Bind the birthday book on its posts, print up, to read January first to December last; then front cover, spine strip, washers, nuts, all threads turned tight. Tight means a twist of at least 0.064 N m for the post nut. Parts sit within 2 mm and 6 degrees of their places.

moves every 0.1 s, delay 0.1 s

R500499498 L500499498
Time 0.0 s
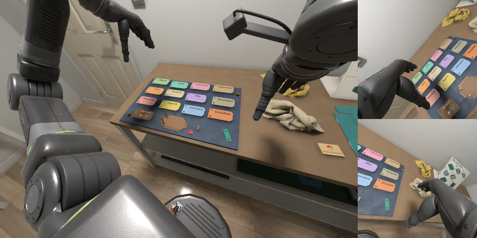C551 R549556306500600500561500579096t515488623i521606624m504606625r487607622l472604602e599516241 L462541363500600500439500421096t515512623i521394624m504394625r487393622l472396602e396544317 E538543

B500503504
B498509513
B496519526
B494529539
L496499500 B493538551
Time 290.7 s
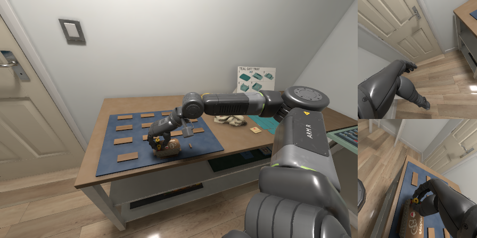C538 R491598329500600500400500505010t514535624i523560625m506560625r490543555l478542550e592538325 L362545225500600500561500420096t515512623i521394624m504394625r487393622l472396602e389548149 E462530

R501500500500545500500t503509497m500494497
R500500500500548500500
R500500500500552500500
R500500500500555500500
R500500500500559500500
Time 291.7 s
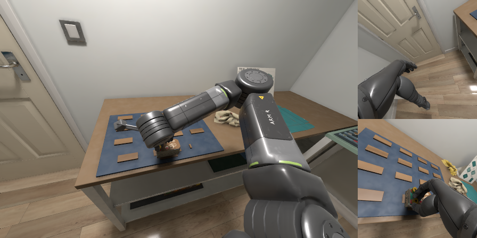C538 R491599329499600500523500597010t515534624i523559625m506559625r490543555l478542550e555531336 L362545225500600500561500420096t515512623i521394624m504394625r487393622l472396602e389548149 E462530

R501499500500552499500e463477489
R501499500500541500500e475483490
R501500500499532500500e481485490
R501500500499530500500e475466477
R501499500499522500500e478464475
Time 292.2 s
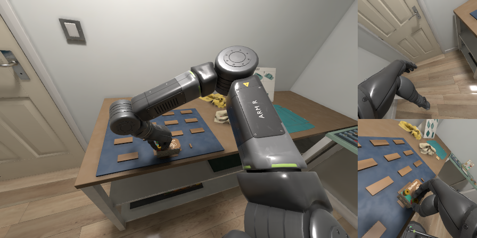C538 R491598329500600500586500550010t515534624i523559625m506559625r490543555l478542550e538519331 L362545225500600500561500420096t515512623i521394624m504394625r487393622l472396602e390548149 E462530

hold
R501499500500503501500
hold
hold
Rt501506498i499497499m500497499
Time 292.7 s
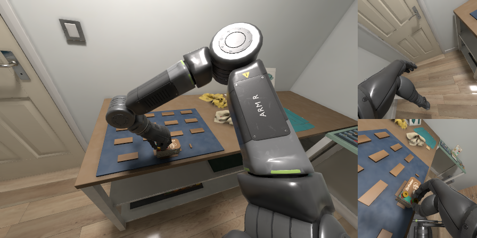C538 R491598330500600500595500532010t515534624i523559625m506559624r490543555l478542550e533510324 L362545225500600500561500420096t515512623i521394624m504394625r487393622l472396602e390548149 E462530

Rt500502500i500499500m500499500
Rt500499500i500501500m500501500
Rt500499500i500501500m500502500
Rt500498500i500502500m500502500
Rt500498500i500502500m500502500
Ri500502500
Rm500502500r500499502l500499501
R502498500500497500500t501498500i500502500m500502500r500496504l501498505
R502493500500488500500r500499505l500498504
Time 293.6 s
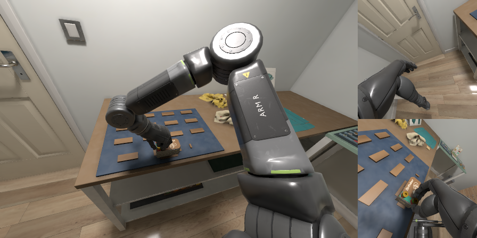C538 R491598329500600500594500533017t514531624i524563625m506563625r490543556l478541551e533510324 L362545225500600500561500420096t515512623i521394624m504394625r487393622l472396602e390548149 E462530

R502489500500475500500r500499503l501498506
R501488499500458500500m500501500r500500506
R502491499500443500500l501499504e534499504
R502495499500436500500r500499504e548513513
R502498500500435500500r500500502e560525518
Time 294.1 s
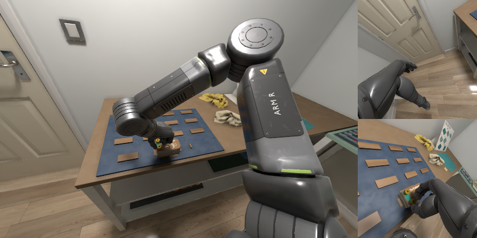C538 R491594329500600500558500581020t515529624i524565625m506565625r490540565l479539558e541508324 L362545225500600500561500420096t515512623i521394624m504394625r487393622l472396602e390548149 E462530

R502500500500434501500e569536516
R502499500500434501500
R502499500501437501500
R502498500501440501500
R501499501501445500500e558532488
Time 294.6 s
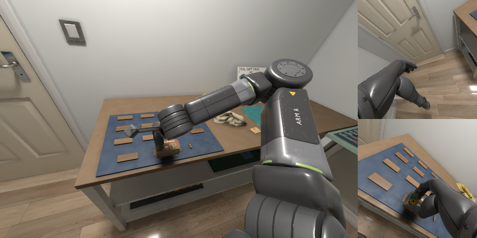C538 R491594329500600500457500590020t515529624i524565625m506565625r490540566l479539559e572523329 L362545225500600500560500420096t515512623i521394624m504394625r487393622l472396602e389548149 E462530

R501499501500449500500
R501500502500452501500
R501499501499454501500
R501500501500455501500e512526499
R500499501500456500500e502524505
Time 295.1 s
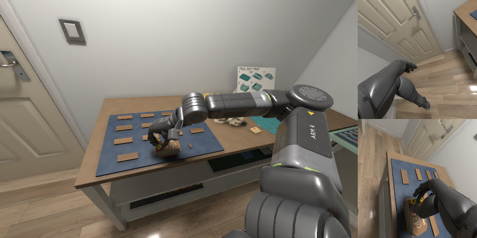C538 R491594329500600500405500530020t515529624i524565625m506565625r490540566l479539559e592536324 L362545225500600500561500420096t515512623i521394624m504394625r487393622l472396602e389548149 E462530

R501500501500455500500
R500499501500454500500
R500499501500451501500
R500499500500445501500
R500499500500439500500
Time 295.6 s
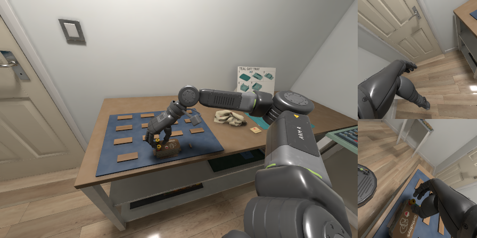C538 R491594330500600500410500457020t515529624i524565625m506565625r490540566l479539559e589543328 L362545225500600500561500420096t515512623i521394624m504394625r487393622l472396602e389548149 E462530

R499499500500436500500
R499499500500434500500e443497519
R500499499500434500500
R500499499500433500500e443494510
R500500499500434500500
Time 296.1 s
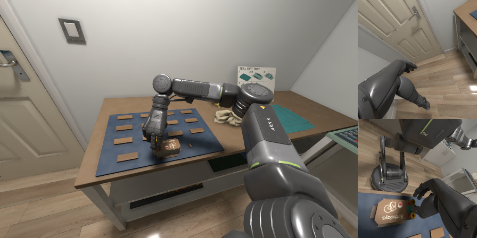C538 R491594330500600500494500400020t515529624i524565625m506565625r490540566l479539559e566543337 L362545225500600500561500420096t515512623i521394624m504394625r487393622l472396602e389548148 E462530

R500500500501435500500e451492502
R501503500501438500500e459481497
R501506500502444500500e465470493
R502509500501457499500e474473492
R502511500501471499500e484489496
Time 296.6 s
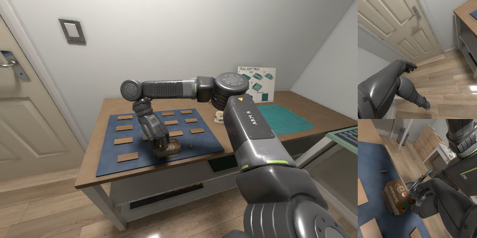C538 R491595329500600500581500441020t515529624i524565625m506565625r490540566l479539559e544536337 L362545225500600500561500420096t515512623i521394624m504394625r487393622l472396602e390548148 E462530

R502506501500486500500e492496498
R502504500e497501500
hold
hold
hold
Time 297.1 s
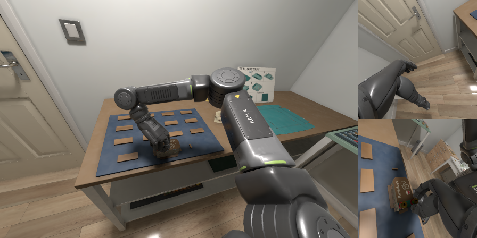C538 R491598330500600500590500456020t515529624i524565625m506565625r490540566l479539559e540533336 L362545225500600500560500420096t515512623i521394624m504394625r487393622l472396602e389548148 E462530

Rt500504500i500496500m500496500
hold
Ri500496500m500496500
Rt500503500i500495500m500496500
Rt500499500m500496500
Ri500501500m500495500
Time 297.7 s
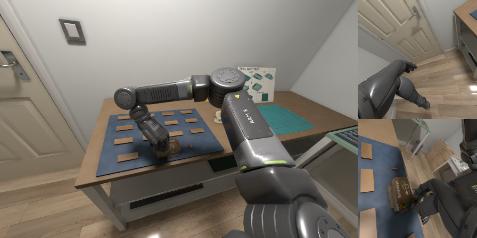C538 R491598330500600500590500456013t515532624i524561625m506560625r490540566l479539559e540533336 L362545225500600500561500420096t515512623i521394624m504394625r487393622l472396602e390548148 E462530

Rt500503499i499498499m500499499
Rt501508498i499496498m500498498r500500498l500501499
Rr500500497l501500497
Rt500506499
R501499500500517500500t500506499m500497499r500500497l501500497
R501499500500540501500r500500497e516505503
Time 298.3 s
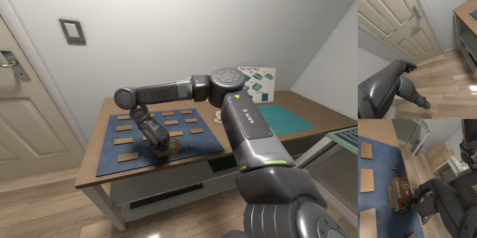C538 R491598330500600500590500455011t515533624i524559625m506559625r490540563l479539557e540533336 L362545225500600500561500420096t515512623i521394624m504394625r487393622l472396602e390548148 E462530

R502500500500557501500l500500498
R502499500500563500500t501506498r500500497l500500498e537505502
R502499500500564500500t502508498i499496499m500496499l500501498e543501499
R502499500500564500500t502509497i499495499m500496498r500501497l500501498
R502500500500565501500
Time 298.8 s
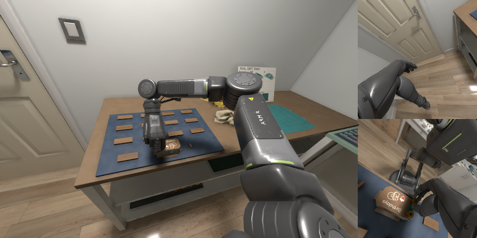C538 R491598330500600501517500401010t514533624i524559625m506559625r490540559l479540553e553535337 L362545225500600500560500420096t515512623i521394624m504394625r487393622l472396602e389548148 E462530

R502499500500564501500l500501499
R502499500500564501500r499501499l500501499
R502499500500564500500
R502499500500560501500e547503480
R502499499500553501500m500495498r500501499l500501499
